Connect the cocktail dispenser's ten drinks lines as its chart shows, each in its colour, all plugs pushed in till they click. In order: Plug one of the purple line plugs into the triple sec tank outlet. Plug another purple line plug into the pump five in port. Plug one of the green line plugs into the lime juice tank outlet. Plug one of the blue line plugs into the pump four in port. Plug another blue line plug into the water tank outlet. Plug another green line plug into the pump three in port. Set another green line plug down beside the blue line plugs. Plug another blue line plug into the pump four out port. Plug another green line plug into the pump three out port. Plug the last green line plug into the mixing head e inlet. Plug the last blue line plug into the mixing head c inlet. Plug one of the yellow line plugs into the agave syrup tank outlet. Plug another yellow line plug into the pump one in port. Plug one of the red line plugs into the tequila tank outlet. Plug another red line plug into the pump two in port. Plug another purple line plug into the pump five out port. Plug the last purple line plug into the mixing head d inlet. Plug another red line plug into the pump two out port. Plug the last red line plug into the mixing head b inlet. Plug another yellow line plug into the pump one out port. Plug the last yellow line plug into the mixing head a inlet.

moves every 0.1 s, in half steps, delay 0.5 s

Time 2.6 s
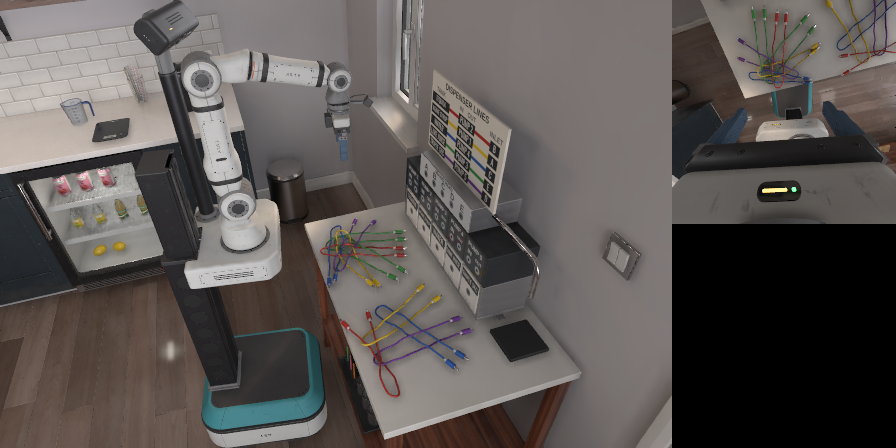C539 R497691575500600500513500401110e409616550

hold
R500502500
R500510500e500510500
R500520500e500522500
R500532500e500534500
R500540500e500540500
R500550500e500544500
R500554500e502546501
R500554500e502546501
R500548500e500546500
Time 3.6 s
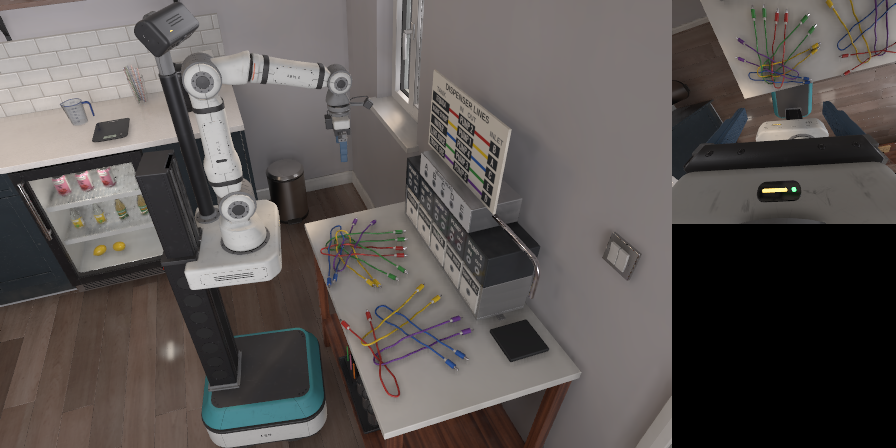C539 R497693575500600500513500401110e409618550

R500544500e500546500
R500544500e498546499
R500546500e500546500
R500544500e500546500
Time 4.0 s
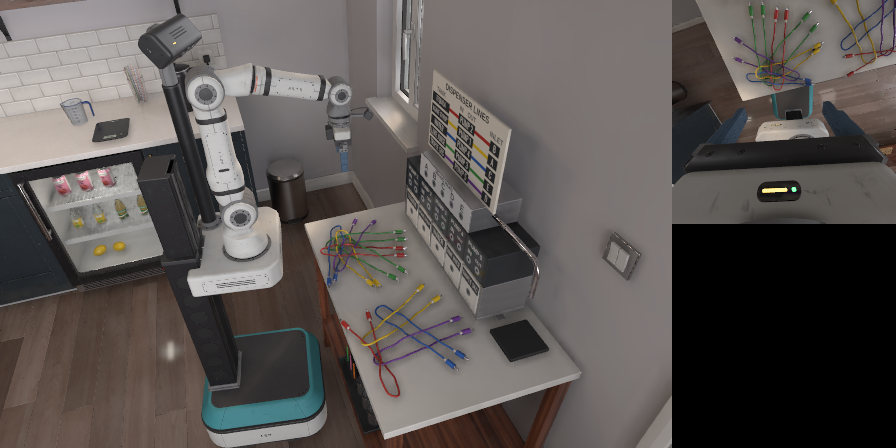C539 R497703575500600500513500401110e409626550

R500544500e500546500
R500546500e500546500
R500544500e500546500
R500544500e500546500
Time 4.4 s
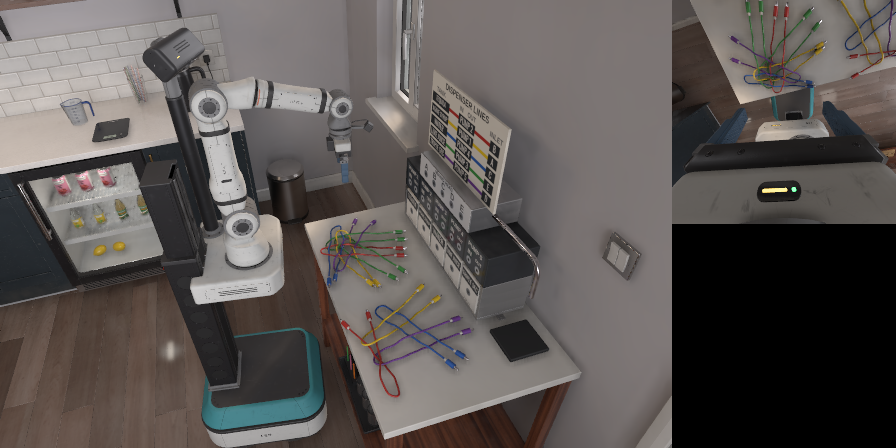C539 R497713575500600500513500401110e409635550

R500544500e500546500
R500546500e500546500
R500546500e500546500
R500544500e500546500
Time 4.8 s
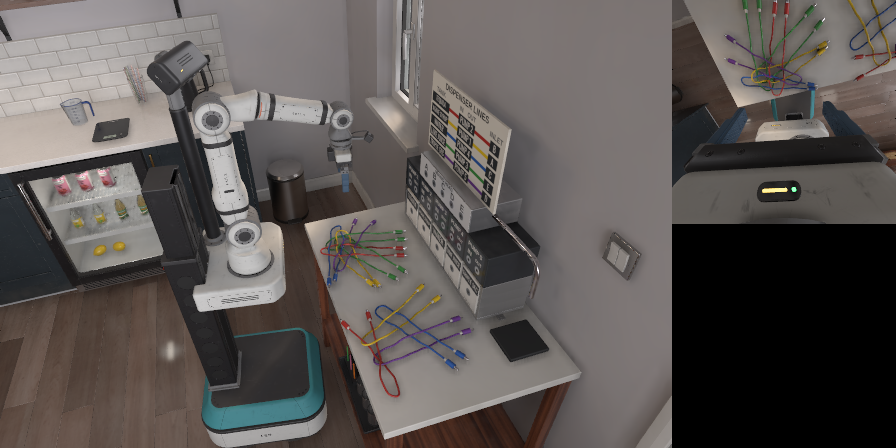C539 R497722575500600500513500401110e409644550

R500544500e500546500
R500544500e500546500
R500546500e500546500
R500544500e500546500
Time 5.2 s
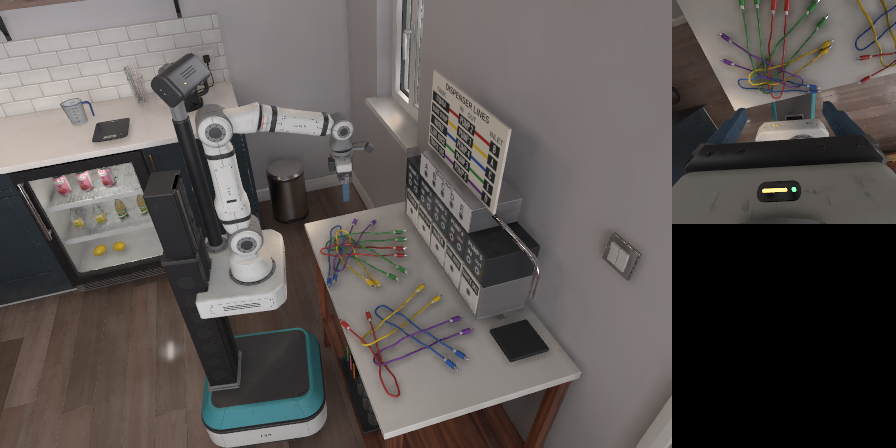C539 R497731575500600500513500401110e409654550

R500538500e498546499
R500530500e497542498
R500518500e498528499
hold
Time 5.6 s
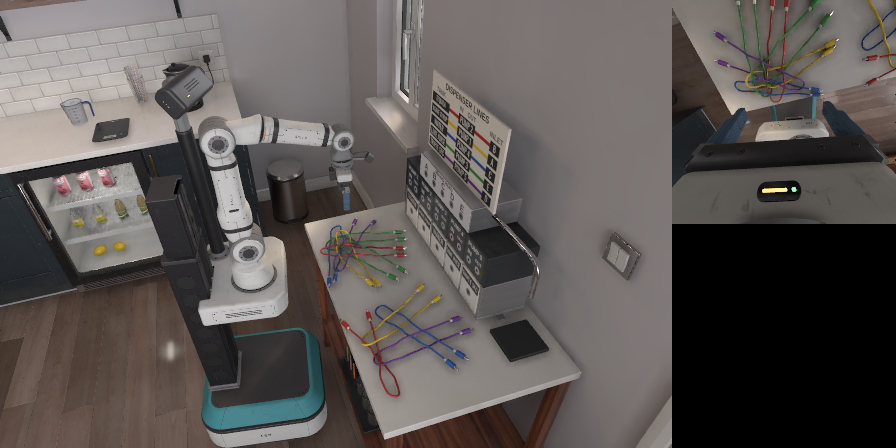C539 R497740575500600500513500401110e409663550

hold
R501506503500498500460
R510524519501488494460
R523546541504474486460
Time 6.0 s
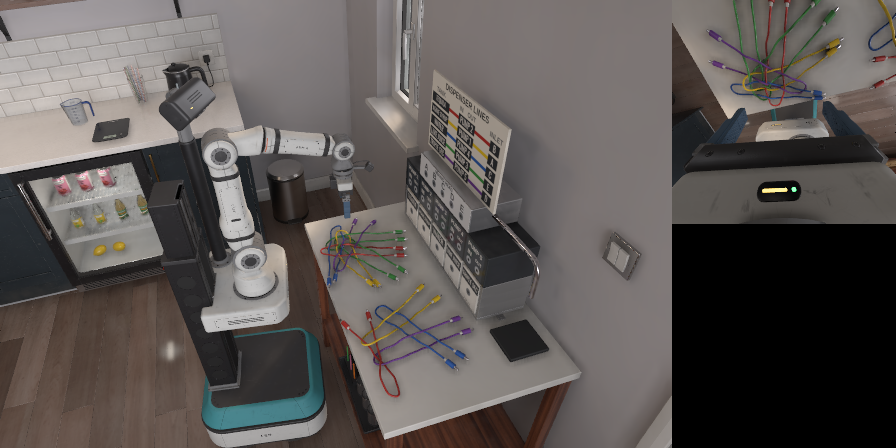C539 R497748575500600500513500401110e409672550

R534566561506462478460
R541578572508454474460
R544584581511450472460
R544586583516450472460
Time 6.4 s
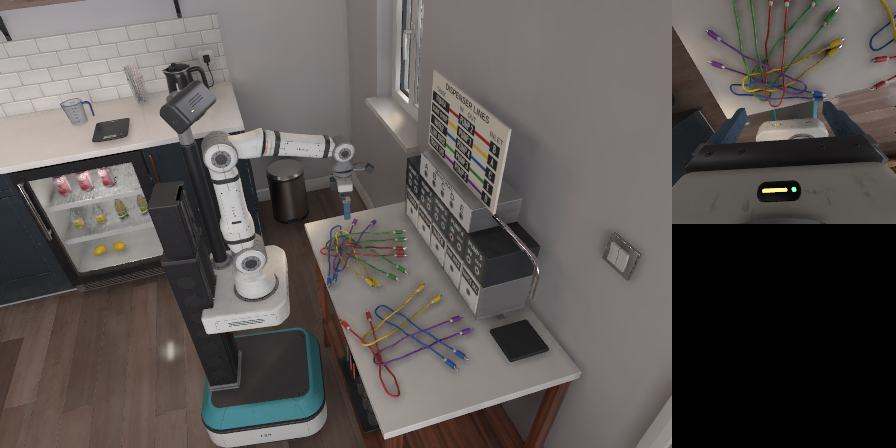C539 R497749575500600500513500401110e409673550

R543586585518450473460
R542584587519450474466
R540582583522450478500
R537576577522454482500
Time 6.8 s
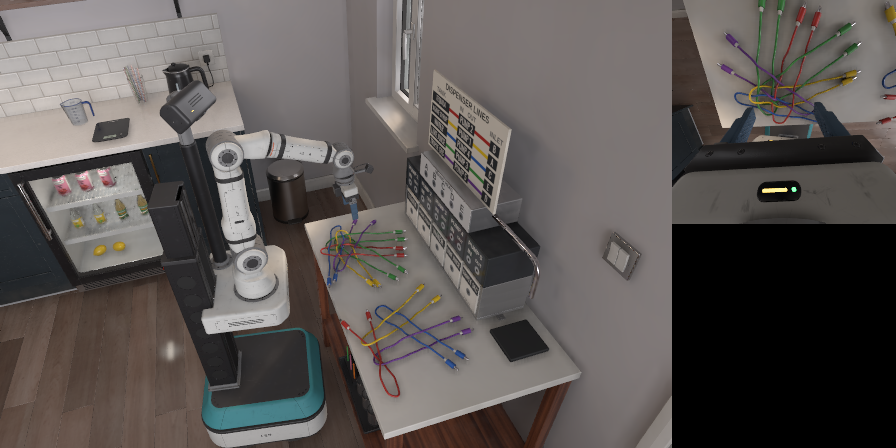C539 R503760586512599505536500407081e413673551

R531562562518462485500
R523546548514472487500
R512526528509484492500
R506510513505492496500
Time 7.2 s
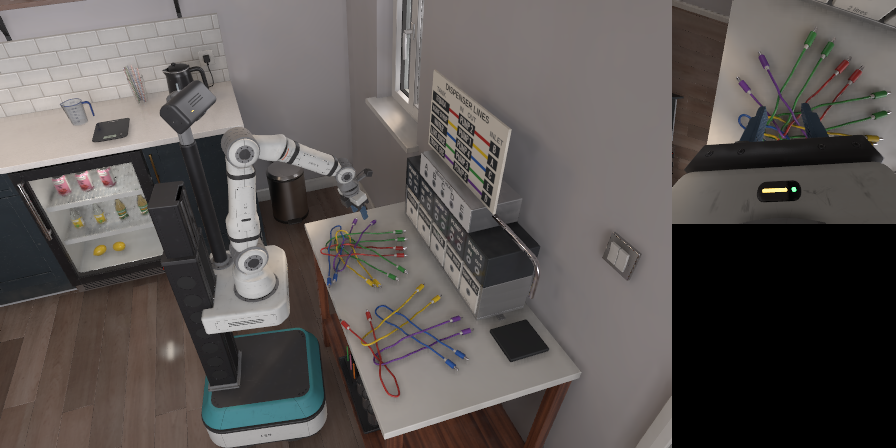C539 R512778602525594522565500424045e425674557

hold
hold
R500500500
hold
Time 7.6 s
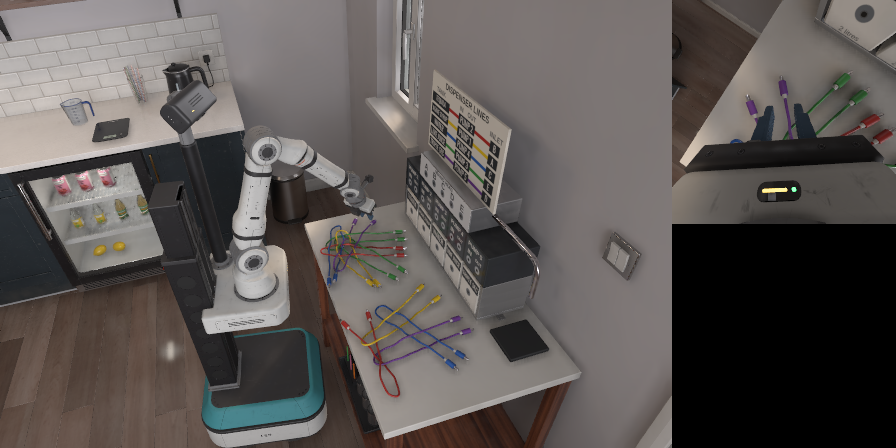C539 R518790615526588539583500444029e439677563

hold
R507510508492498507500
R512518516481496512500
R518528522475494516500
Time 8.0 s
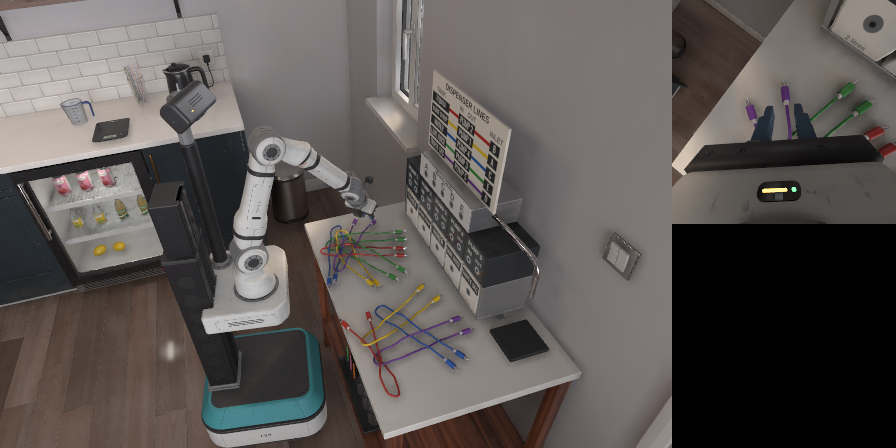C539 R519792617526587542585500447029e441678564

R518530522475494516500
R517538519480496511500
R513542517487498506500
R507540511494498503500
R506530510
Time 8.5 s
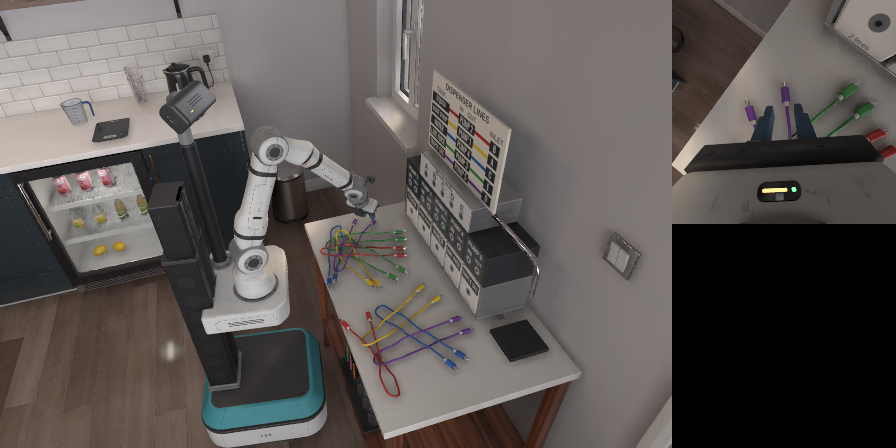C539 R520794618522590538586500449029e444679566

R501520505
hold
hold
hold
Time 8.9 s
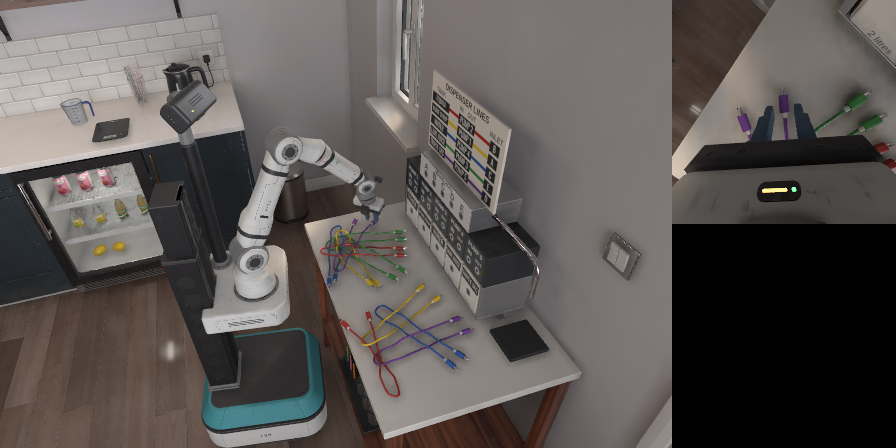C539 R523801622514596525587500451029e453684574

hold
R500498500500500500471
hold
hold
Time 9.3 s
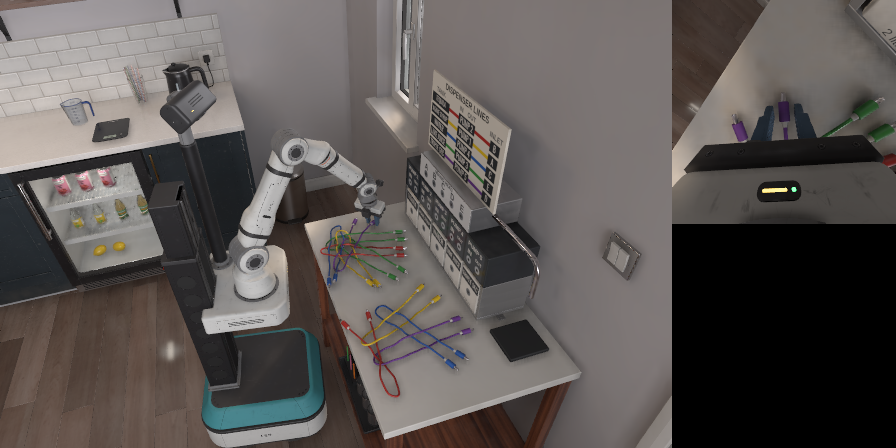C539 R524805624513596524587501452029e456687576

hold
hold
hold
R499484495
R495454488
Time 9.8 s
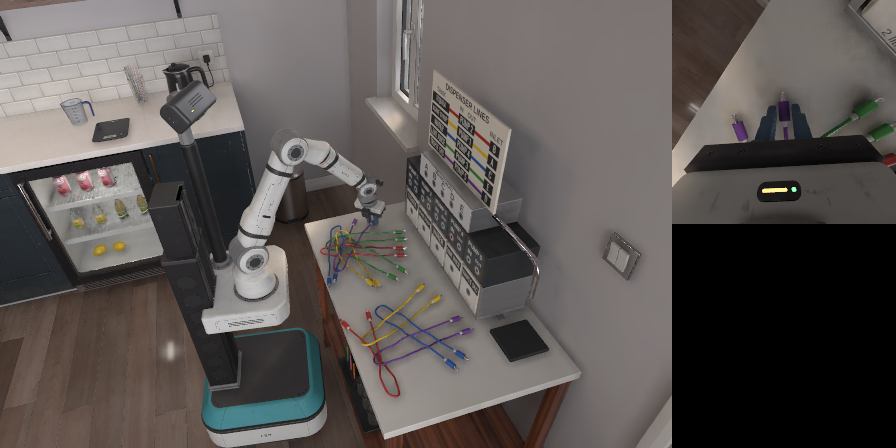C539 R524805624513596524587500452017e456686576

R491426479504504498500
R490414473507506495500
R492412470510510494500
R494412466514514492500
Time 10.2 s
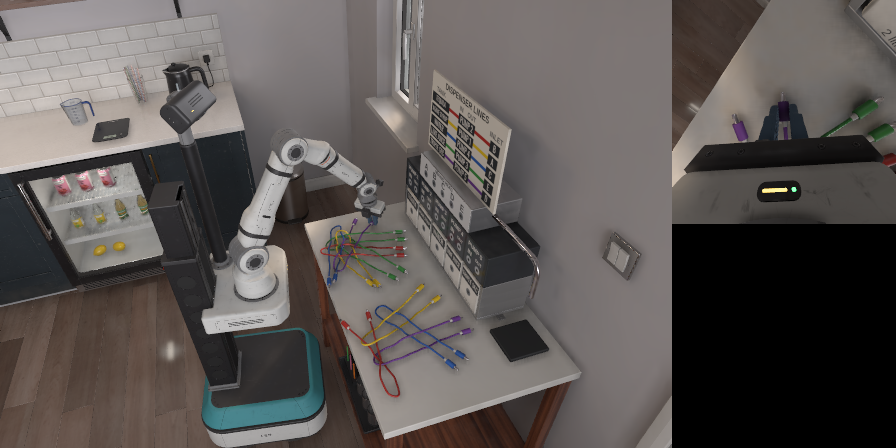C539 R524805624513596524587501452015e456686576

R495412465518516489500
R496410463519518488500
R496410463517518487500
R496410463517518487500
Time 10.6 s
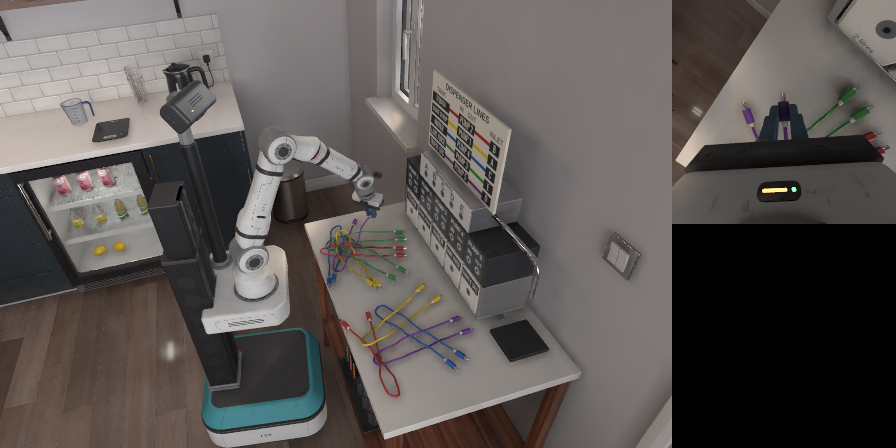C539 R522791619516595527586500449015e448681570

R496410463515518486500
R498410464515516486500
R495410465515516486500
R495410465514516487500
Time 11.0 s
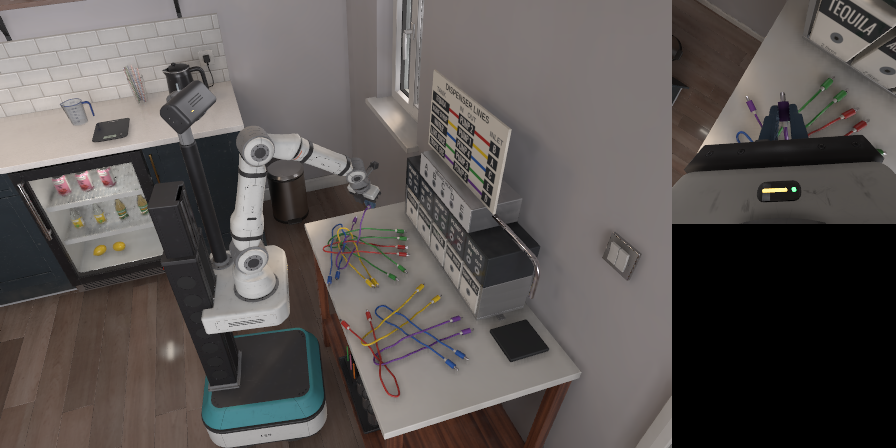C539 R521773612526590536580500440015e433676560

R495408465512516486500
R498408467510516487500
R498408467510516487500
R497406468509516489500
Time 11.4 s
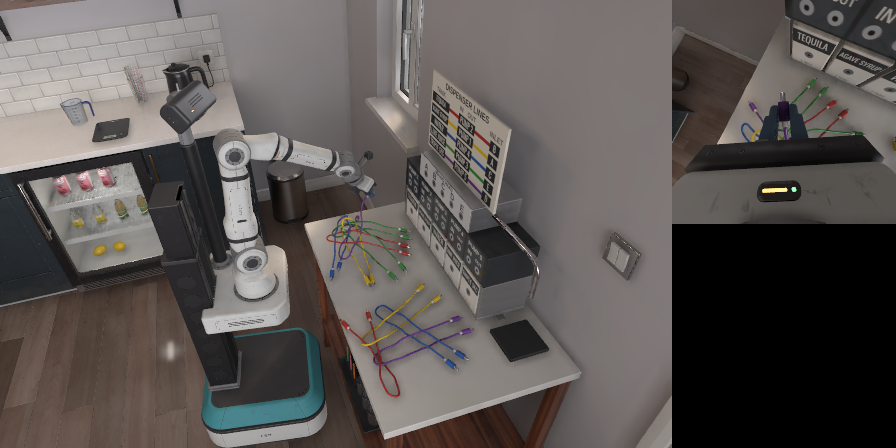C539 R520755605540582541572500431015e417673553

R496406470509516489500
R495406472508514491500
R498406471505514491500
R497406473504512493500
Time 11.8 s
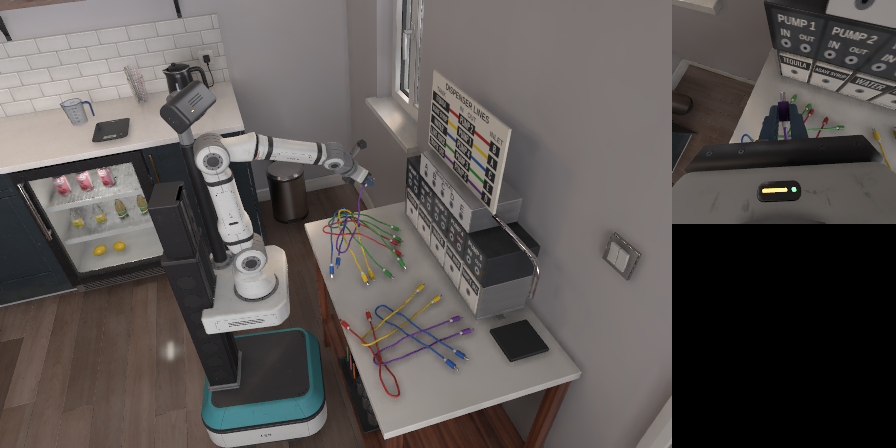C539 R519737598552574543564500423015e403674548

R496406475504512493500
R496406475504512493500
R498406476504514493500
R498406476504514493500
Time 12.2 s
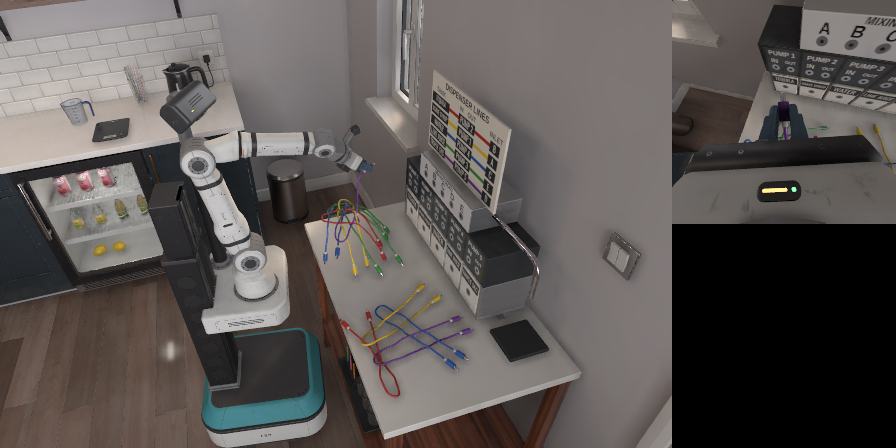C539 R519718592561567541556500417015e393675546

R497404477504512493500
R496404475502512492500
R498406476501512494500
R498406476503512495500
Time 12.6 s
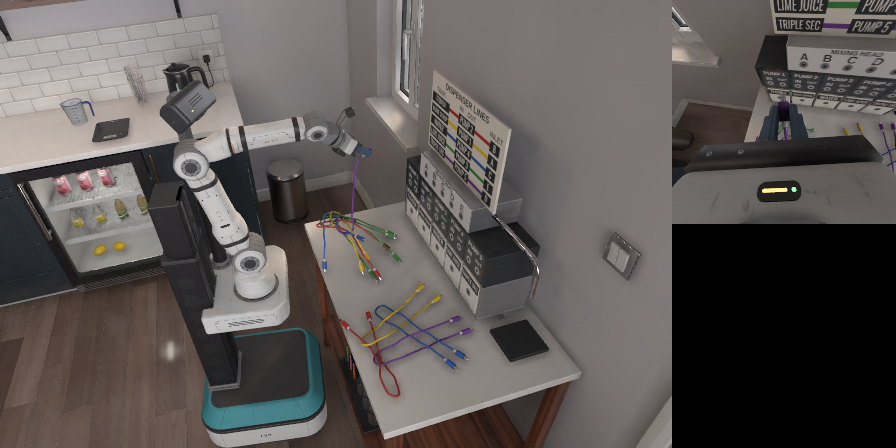C539 R518700587568563538548500413015e388676545

R498406476504512493500
R498406476502514492500
R495406476502514492500
R497406477502512492500
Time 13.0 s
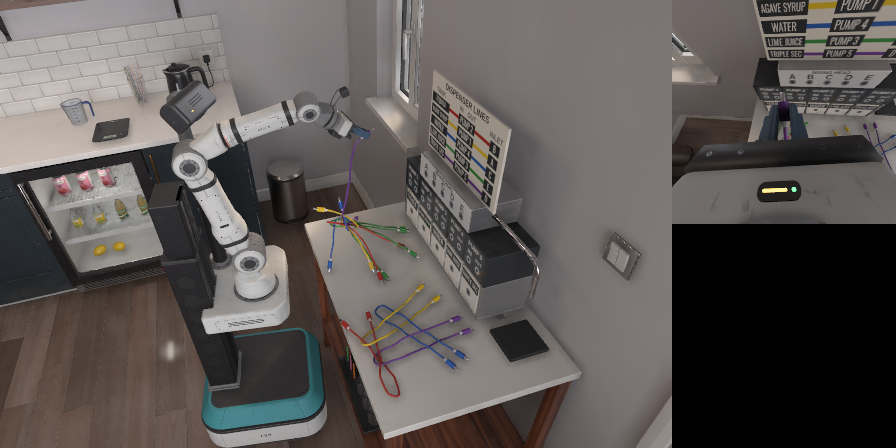C539 R517681582574559533540500409015e387676546

R498404476502512492500
R497404477502512492500
R498406480501512494500
R497406482501512494500
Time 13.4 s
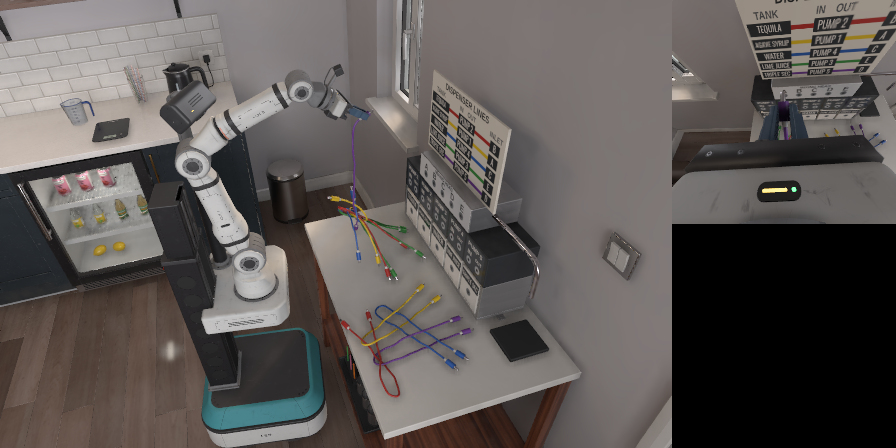C539 R516662577579555527532500405015e390676546

R498410483502512492500
R499420486502510492500
R498442487501508494500
R497470489
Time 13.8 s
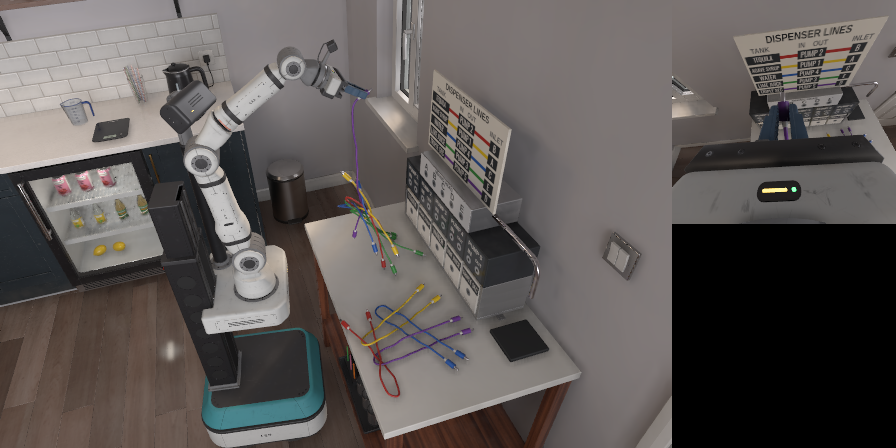C539 R516643573584550521524500403015e396675548

R499490490
R498498492
R499500495
R498500496
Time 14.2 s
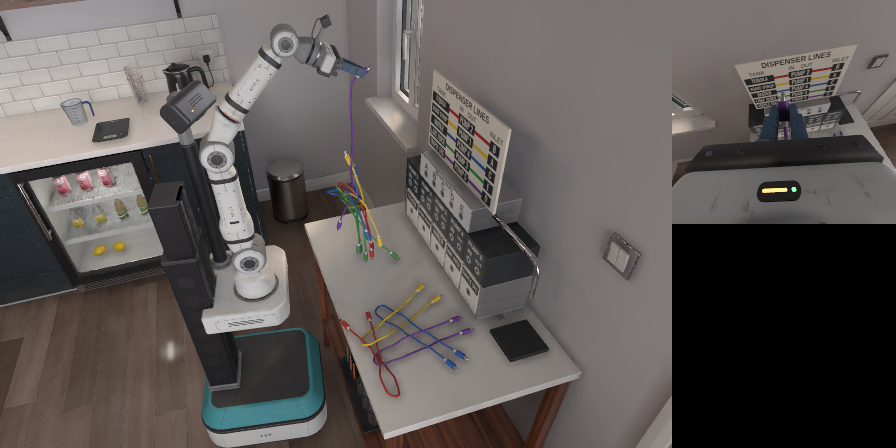C539 R515627569587546515517500401015e407673550

hold
hold
hold
hold
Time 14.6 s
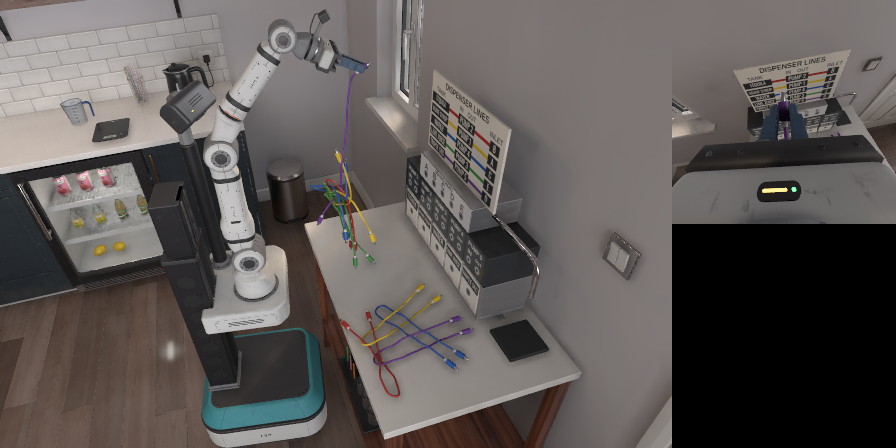C539 R515624568588546514516500401015e410673550

hold
hold
hold
hold
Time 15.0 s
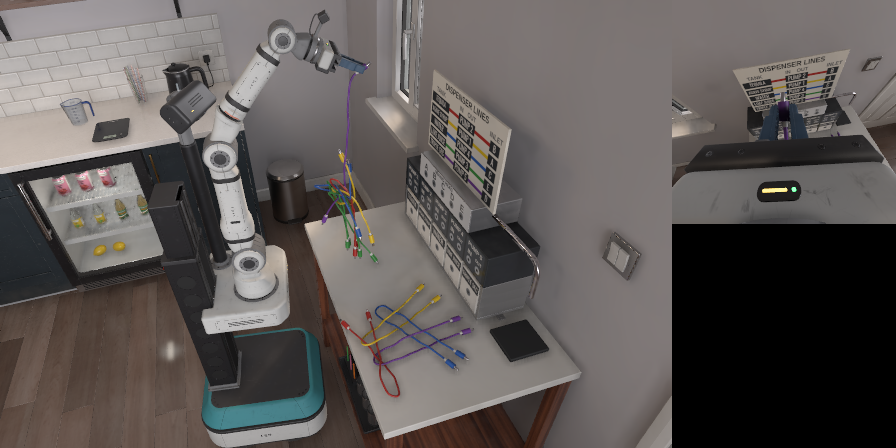C539 R515625567588546514516500401015e409673550

hold
hold
hold
hold
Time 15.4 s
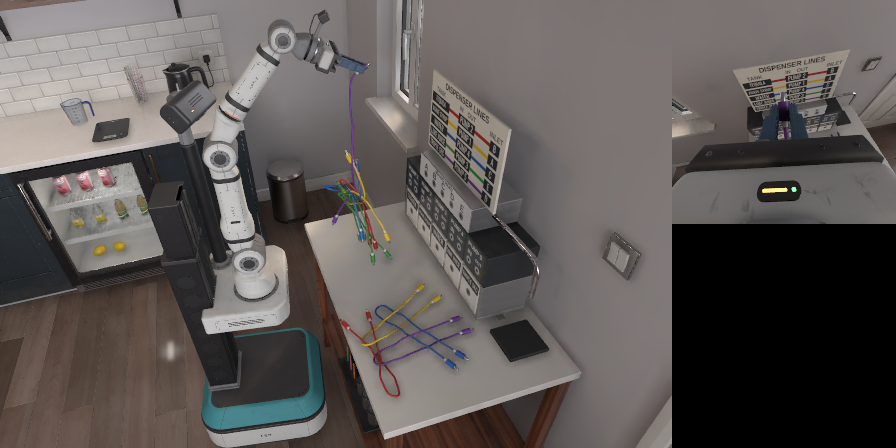C539 R515625567588545514516500401015e409673550

hold
hold
hold
hold
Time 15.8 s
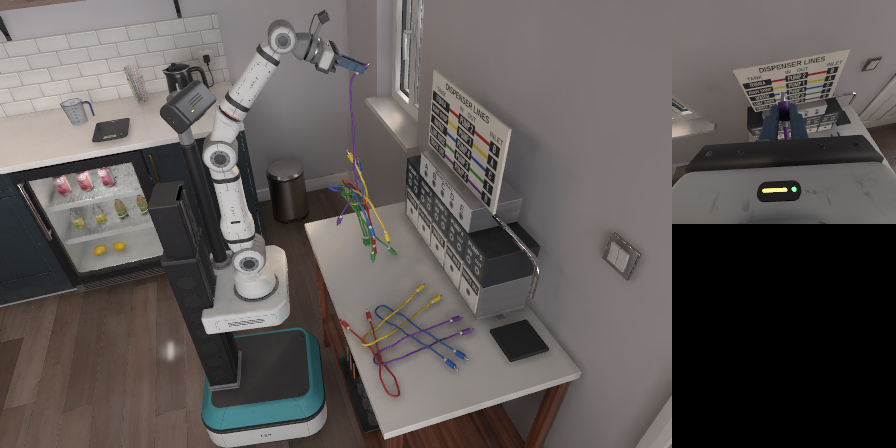C539 R515625567588545514516500401015e409673550

hold
hold
hold
hold
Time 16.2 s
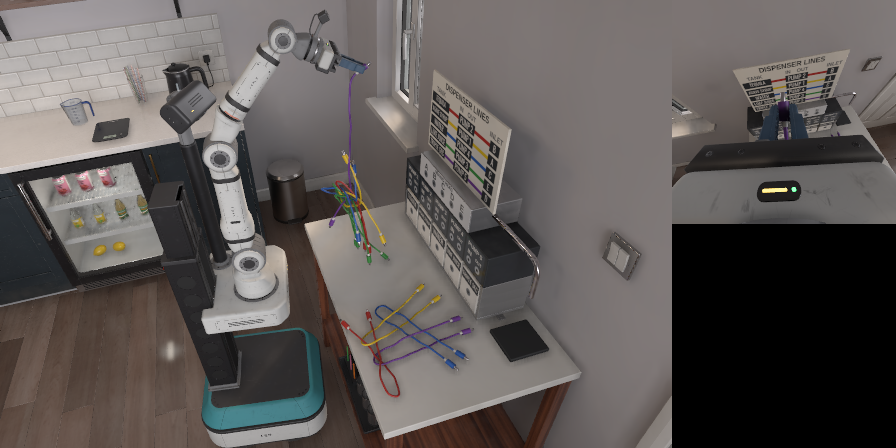C539 R515625567588545514516500401015e409673550

hold
hold
hold
hold
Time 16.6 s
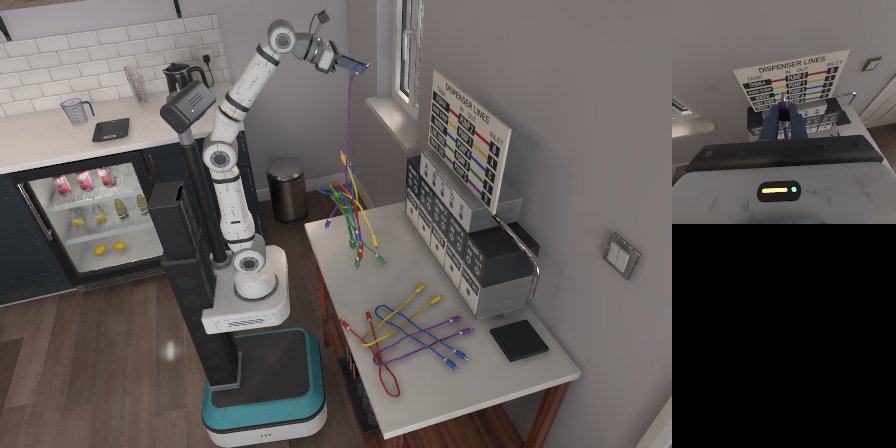C539 R515625567588546514516500401015e409673550

hold
hold
hold
hold
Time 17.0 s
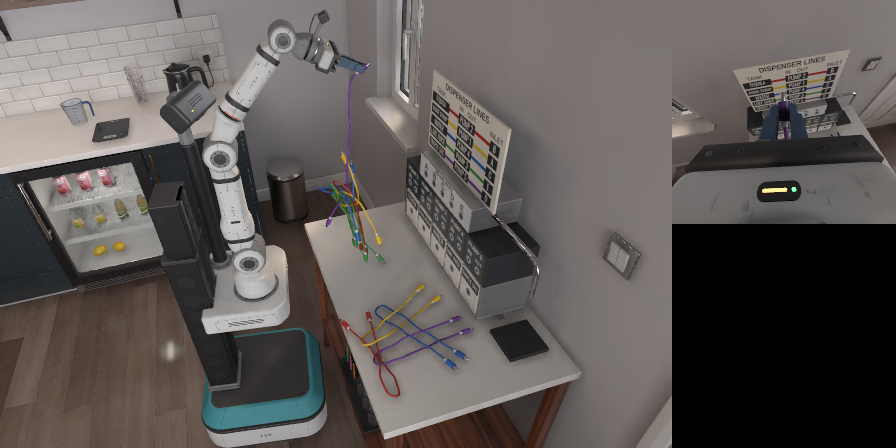C539 R515625567588546514516500401015e409673550

hold
hold
hold
hold
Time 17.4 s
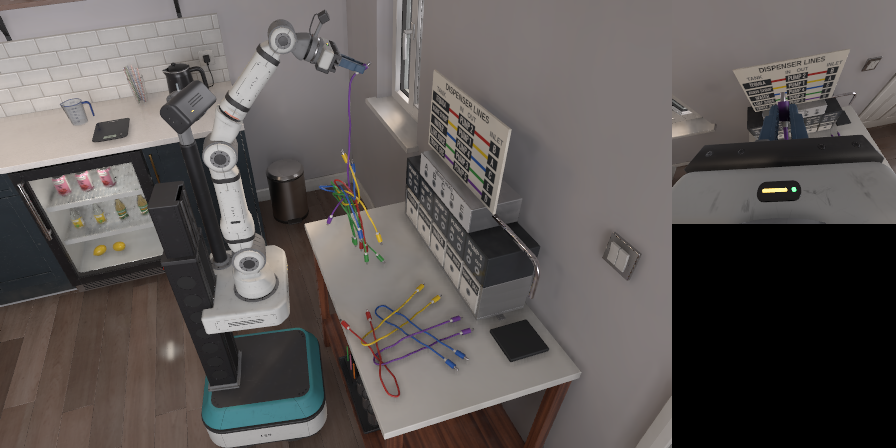C539 R515625567588546514516500401015e409673550

hold
hold
hold
hold
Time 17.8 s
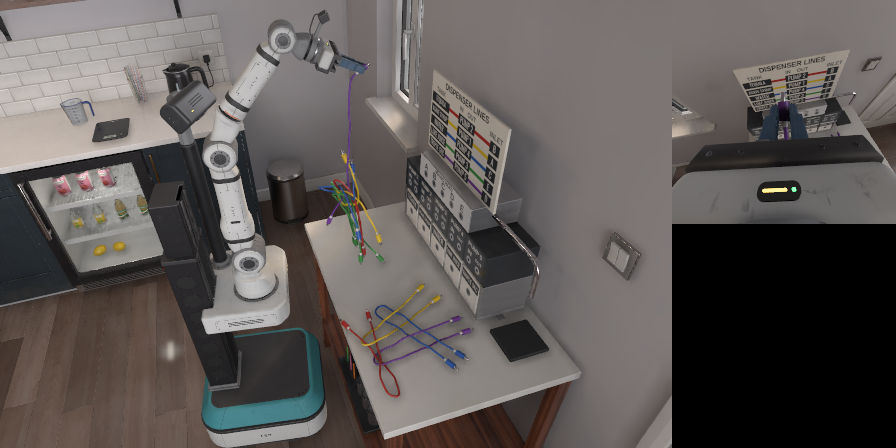C539 R515625567588546514516500401015e409673550

hold
hold
hold
hold
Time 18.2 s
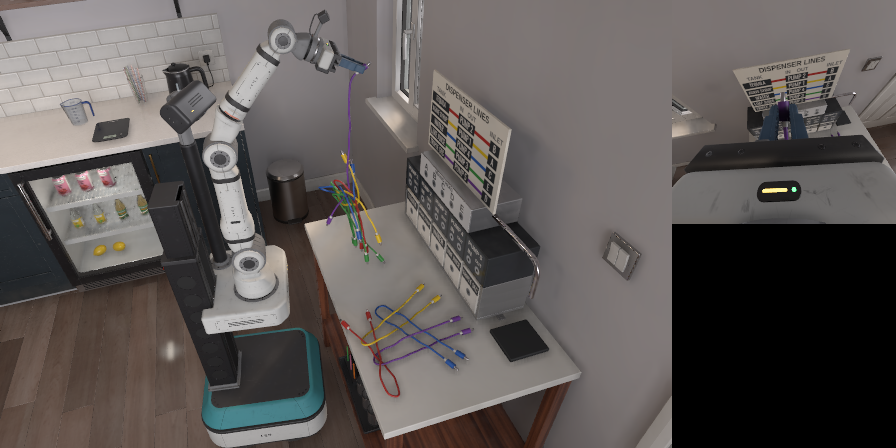C539 R515625567588546514516500401015e409673550

hold
hold
hold
hold
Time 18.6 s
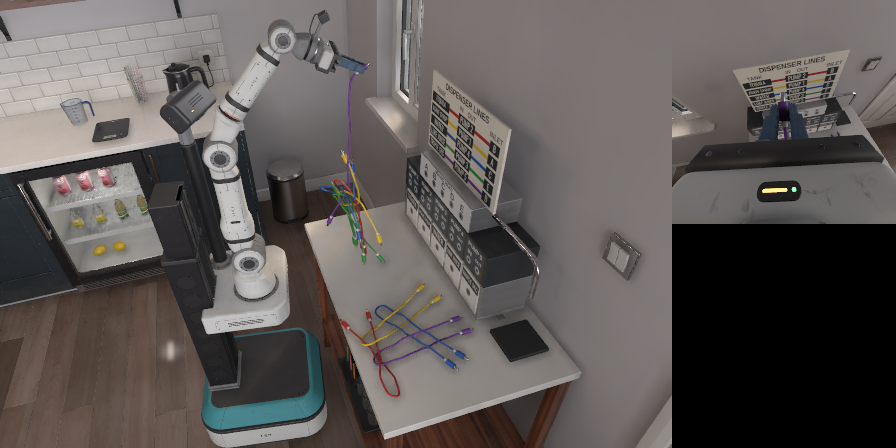C539 R515625567588546514516500401015e409673550

hold
hold
R503496502
R515484513501498494500
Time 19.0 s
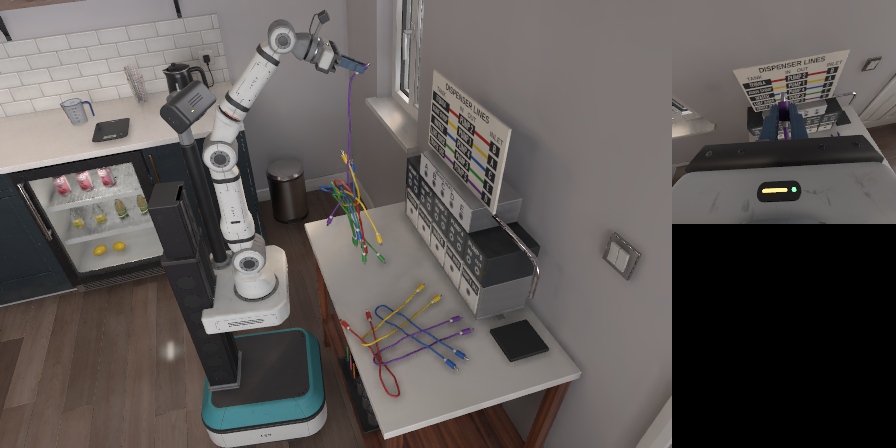C539 R515625567588546514516500401015e409673550

R531472527502494485500
R540464535503492479500
R538472534505492480500
R525520521504496486500
R509576508
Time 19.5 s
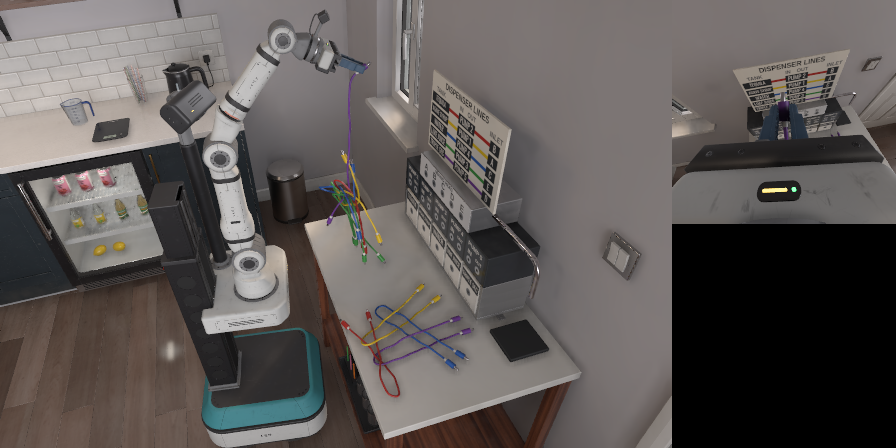C539 R515624567588545514516500401015e410673550

R496610500
R494618499
R498586499
R498502499
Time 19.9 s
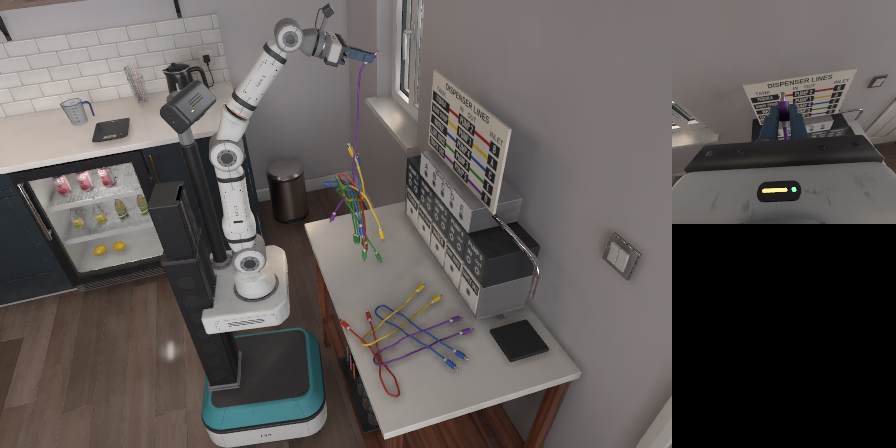C539 R522619573592535519520500402015e414673551

R498422499
R502384501
R503380499
R500436500
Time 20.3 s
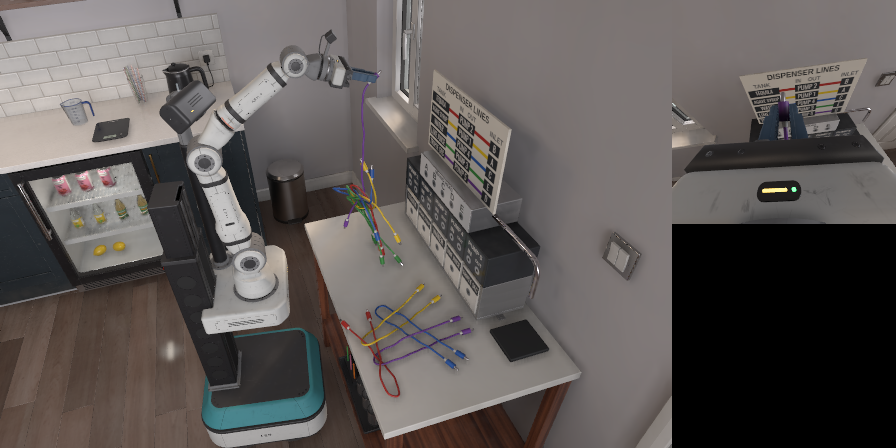C539 R523637574593531519520500402015e396675547

R500526500
R496592500
R492612498
R498608499
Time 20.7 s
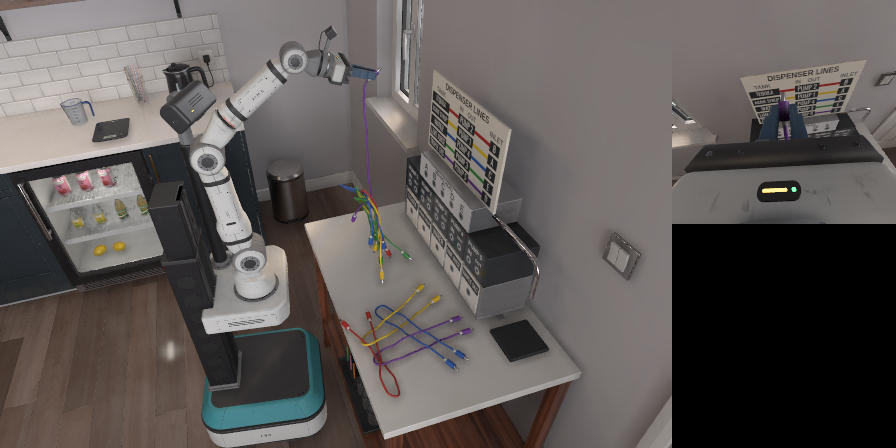C539 R523629574593533519520500402015e403674549

R500538500
R498450499
R502394501
R504382500
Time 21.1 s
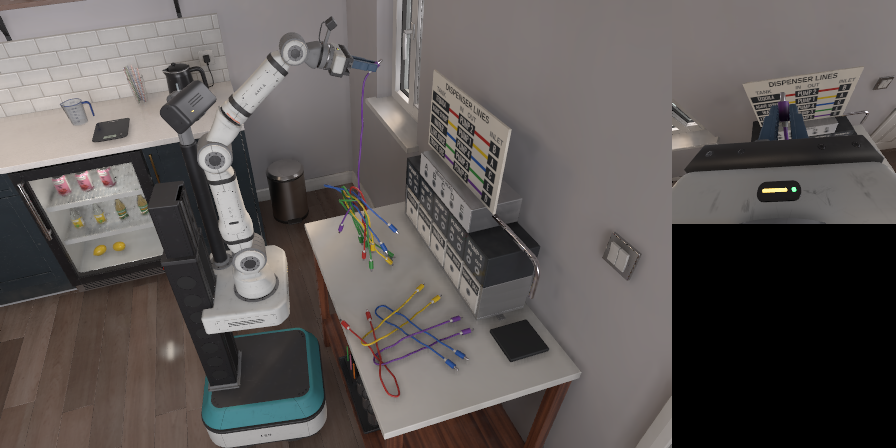C539 R523629574593532519520500402015e402674549

R502406501
R500486500
R497568501
R492610498
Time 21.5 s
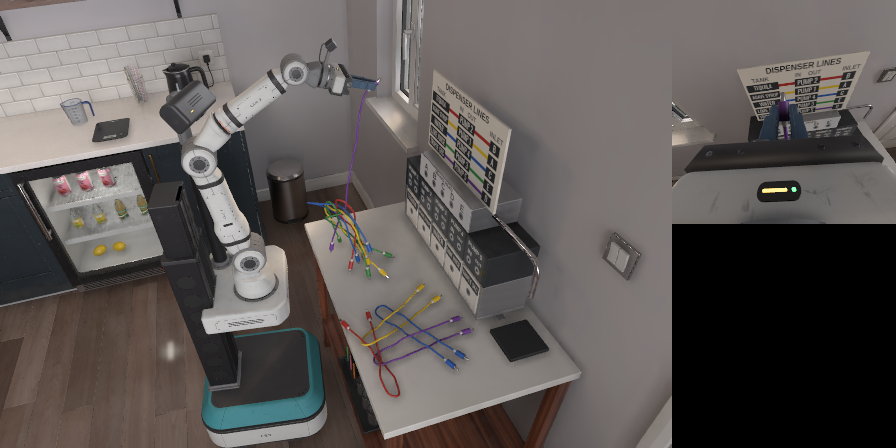C539 R523637574593532519520500402015e396675547

R494618499
hold
R500484500
R500408500
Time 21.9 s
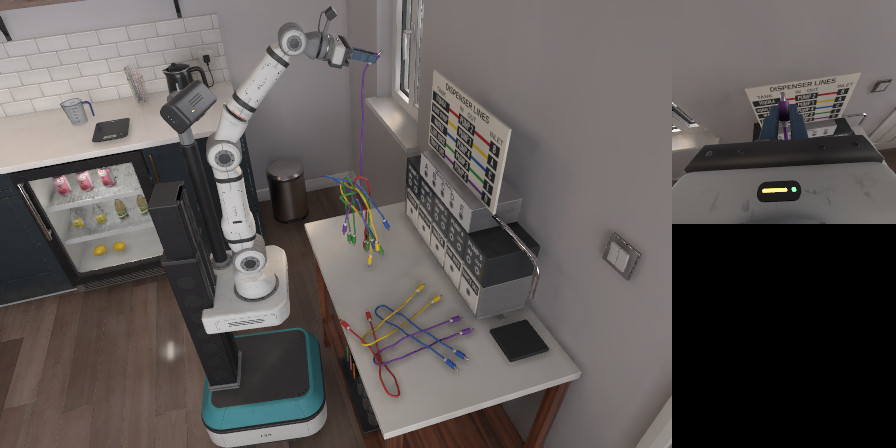C539 R524622574592533519520500402015e410673550

R503382499
R502382501
R500416500
R500460500
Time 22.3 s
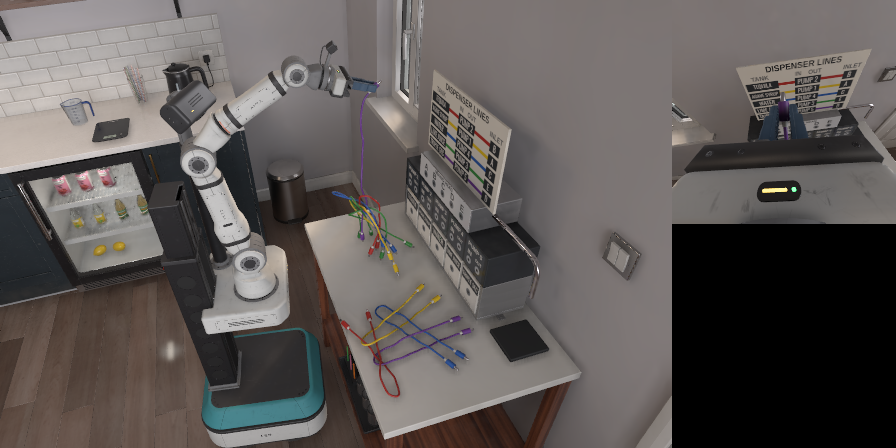C539 R523642574593532519520500402015e393675546

hold
hold
hold
hold
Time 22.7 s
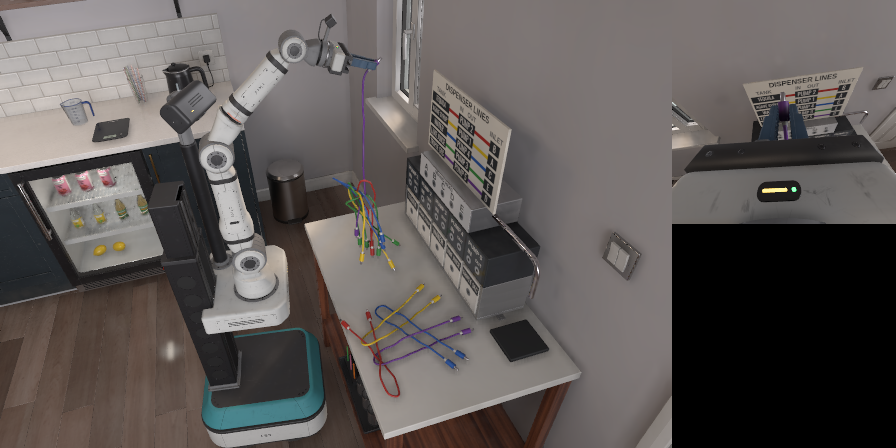C539 R523622574592533519520500402015e409673550

hold
hold
hold
hold
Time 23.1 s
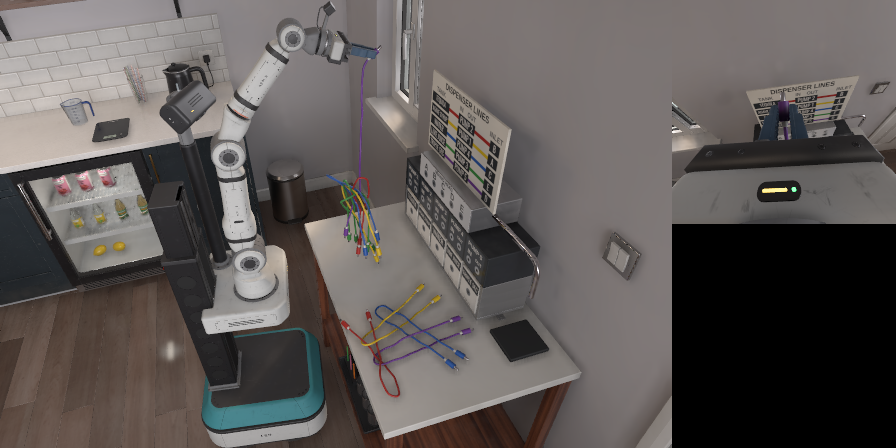C539 R523617574593532519520500402015e415673551

hold
hold
hold
hold
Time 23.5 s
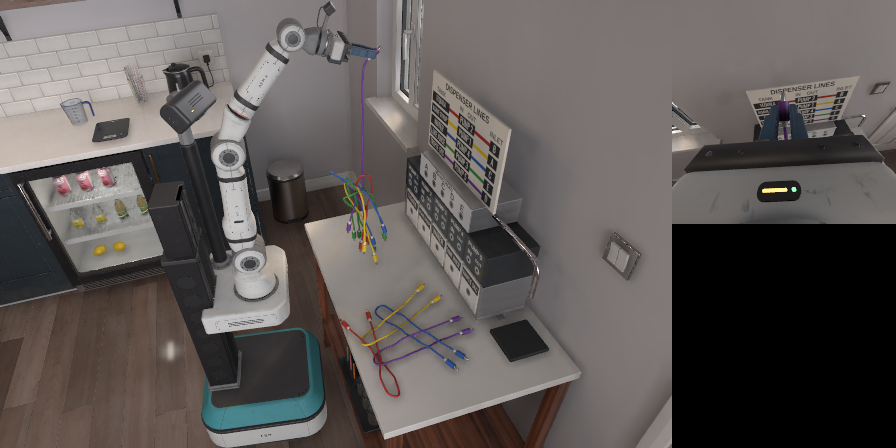C539 R523617574593532519520500402015e415673551

hold
hold
hold
hold
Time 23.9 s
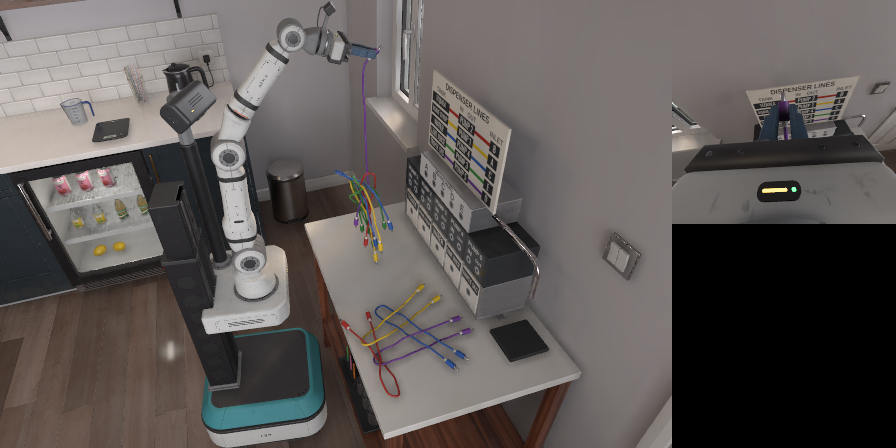C539 R523617574593532519520500402015e415673551

hold
hold
hold
hold
